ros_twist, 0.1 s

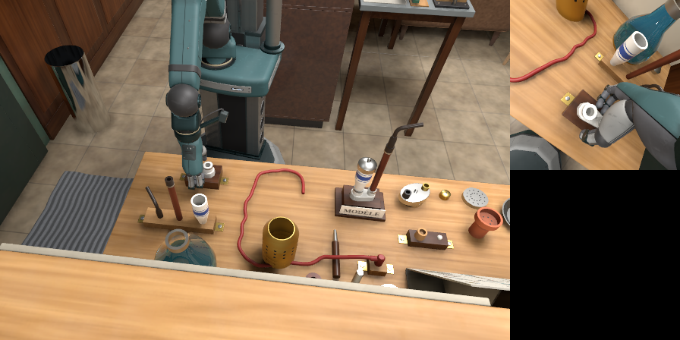R 520 115 43, -48 -5 -87, 87 11 -48, 37, tips 15 20 124, 23 72 99, 5 72 104. Base. Camera 1124 426 832, -62 -16 -77, -26 97 1

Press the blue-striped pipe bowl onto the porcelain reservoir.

twist: {linear: {x: 0.010, y: -0.001, z: 0.050}, angular: {x: 0.00, y: 0.00, z: 0.00}}
gripper: {position: 0.037}
thumb: {thumb_x: 0.000, thumb_y: 0.000, thumb_z: 0.000}
index: {index_x: 0.000, index_y: 0.000, index_z: 0.000}
middle: {middle_x: 0.000, middle_y: 0.000, middle_z: 0.000}
cmd_vel: {linear: {x: 0.000, y: 0.000}, angular: {z: 0.00}}
